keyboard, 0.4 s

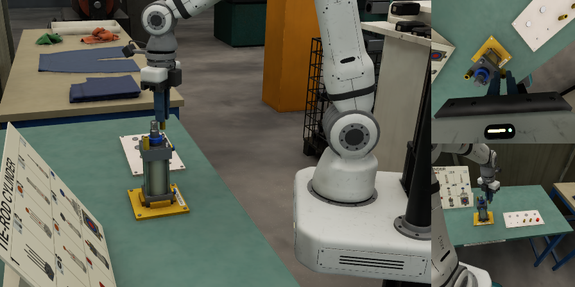R -121 369 1047, -1 100 -1, 37 1 93, 12. Base. Camera 573, 0 39 92, 100 -1 0

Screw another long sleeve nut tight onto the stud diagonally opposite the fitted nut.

> d2 r5 s18 q6 x6
